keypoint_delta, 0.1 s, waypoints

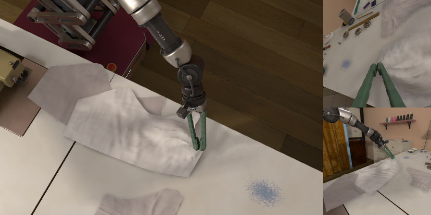R 174 1275 341, 17 75 -64, -92 36 18, 0. Camera 2105, 4 94 34, 100 -4 0

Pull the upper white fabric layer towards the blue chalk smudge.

R504514492512494499520492497
